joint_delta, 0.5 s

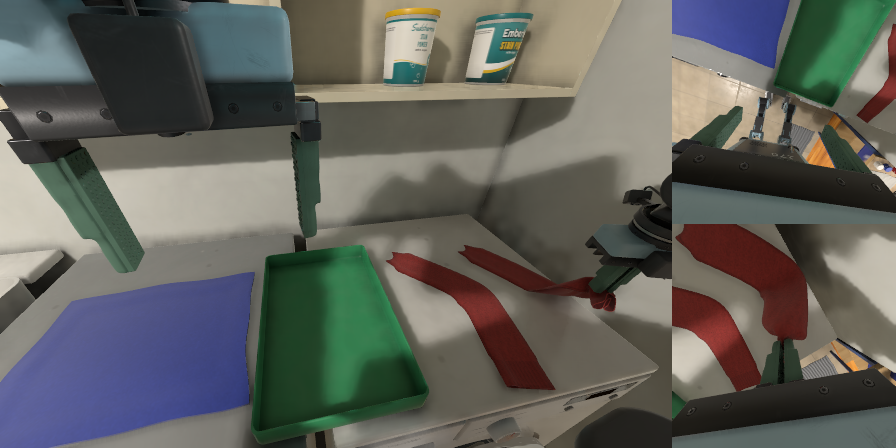R joints 87 107 -53 115 94 -88 39, 339 -571 980, 10 -10 -99, -48 -88 4, 4. L joints 145 9 -66 91 -61 115 -85, 366 4 1205, 0 0 -100, 0 -100 0, 110. Torso joints 382. Base. Head -18 33. Camera 208 -28 1304, 79 -26 -55, -32 -95 0

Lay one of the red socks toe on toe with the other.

R488414588636493442813497
